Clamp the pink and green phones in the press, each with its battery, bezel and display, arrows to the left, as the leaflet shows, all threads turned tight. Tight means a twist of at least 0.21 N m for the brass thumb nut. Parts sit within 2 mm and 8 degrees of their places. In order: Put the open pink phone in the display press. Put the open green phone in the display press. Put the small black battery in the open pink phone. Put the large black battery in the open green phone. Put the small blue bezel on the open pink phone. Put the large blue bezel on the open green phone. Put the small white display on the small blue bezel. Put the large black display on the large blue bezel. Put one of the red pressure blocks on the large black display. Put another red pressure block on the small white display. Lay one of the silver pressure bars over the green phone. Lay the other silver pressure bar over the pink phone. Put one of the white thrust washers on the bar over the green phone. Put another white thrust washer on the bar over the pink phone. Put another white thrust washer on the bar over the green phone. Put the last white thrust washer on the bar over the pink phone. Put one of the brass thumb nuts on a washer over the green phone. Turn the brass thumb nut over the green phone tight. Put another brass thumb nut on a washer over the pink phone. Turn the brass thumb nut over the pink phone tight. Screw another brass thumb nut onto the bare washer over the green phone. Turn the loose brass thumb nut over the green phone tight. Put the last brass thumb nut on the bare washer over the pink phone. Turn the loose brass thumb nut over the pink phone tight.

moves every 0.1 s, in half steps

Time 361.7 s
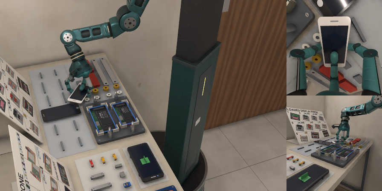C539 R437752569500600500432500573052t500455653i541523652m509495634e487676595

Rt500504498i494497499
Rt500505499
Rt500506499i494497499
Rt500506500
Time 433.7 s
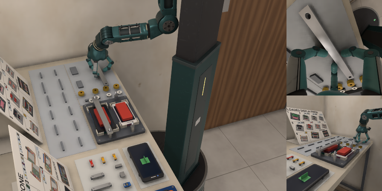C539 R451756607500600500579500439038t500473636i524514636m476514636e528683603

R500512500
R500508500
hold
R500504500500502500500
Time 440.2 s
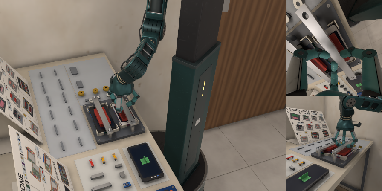C539 R483744529500600501576500435026t500479634i522513636m484509635e514680581

R501522498
R500518500
R500510500
R500504500
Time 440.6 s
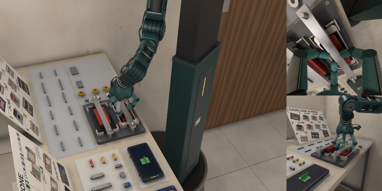C539 R483748529500600500576500435026t500479634i522513636m484509635e513680580

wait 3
R500500500i493496496m504498497
Rt500498501i496498498m500500499
Rt500494502i501500500m494503501
Rt500493502i502501500m493504501
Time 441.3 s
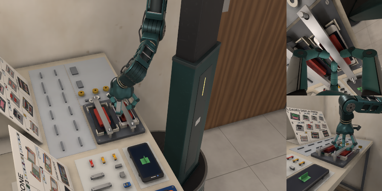C539 R483748529500600500576500435029t500477635i522513636m483510635e513680580

Rm492504501
Rm496502501
hold
hold
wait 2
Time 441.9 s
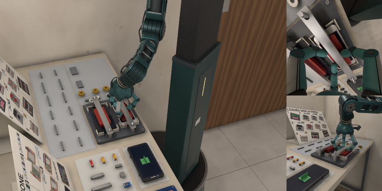C539 R483748529500600500576500435038t500472636i524514636m476514637e513680580

R500490500
R500478500
R500458500
R500446500
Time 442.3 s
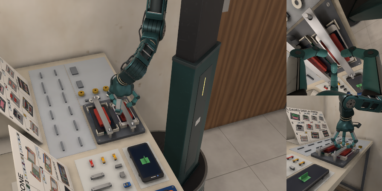C539 R482743529500600500576500435038t500472636i524514636m476514637e514680581

R502454501
R500470503
R500486500500500500500
hold
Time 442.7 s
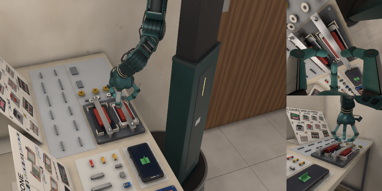C539 R483736529500600500576500435038t500472636i524514636m476514637e514680581

R500500500
hold
Ri500500501
Rt500494506i506503507m495503506
Rt500480514i521512515m480512515
Rt500458516i533519516m467519516
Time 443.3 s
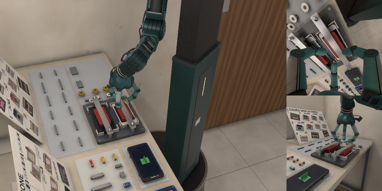C539 R483736529500600500576500435054t500464644i531518644m469518644e514680581

Rt500455509i538522509m462522509
Rt500466502
Rt500483498i517510498m483510498
hold
